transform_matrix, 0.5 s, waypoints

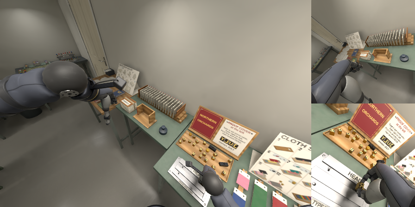R 282 -280 920, -9 10 -99, 67 -73 -13, 7, tips 15 32 124, 16 62 125, 7 45 63, -10 42 56, -22 42 51. L 457 144 1320, 0 0 -100, -100 0 0, 96, tips 15 12 123, 21 -106 124, 4 -106 125, -13 -107 122, -28 -104 102. Base. Camera 134 -8 1617, 76 -7 -64, -10 -100 0
right matrix: 0.737 0.670 -0.087 0.282 0.676 -0.730 0.099 -0.280 0.002 -0.132 -0.991 0.920; gripper: 0.007; thumb: 0.015 0.032 0.124; index: 0.016 0.062 0.125; middle: 0.007 0.045 0.063; ring: -0.010 0.042 0.056; little: -0.022 0.042 0.051
left matrix: 0.000 -1.000 0.000 0.457 -1.000 0.000 0.000 0.144 0.000 0.000 -1.000 1.320; gripper: 0.096; thumb: 0.015 0.012 0.123; index: 0.021 -0.106 0.124; middle: 0.004 -0.106 0.125; ring: -0.013 -0.107 0.122; little: -0.028 -0.104 0.102
base: 0.000 0.000 0.000

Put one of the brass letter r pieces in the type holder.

right matrix: 0.746 0.659 -0.096 0.280 0.666 -0.739 0.102 -0.280 -0.003 -0.140 -0.990 0.910; gripper: 0.000; thumb: 0.016 0.043 0.120; index: 0.018 0.050 0.122; middle: 0.007 0.045 0.062; little: -0.021 0.041 0.051
left matrix: 0.000 -1.000 0.000 0.458 -1.000 0.000 0.000 0.144 0.000 0.000 -1.000 1.320
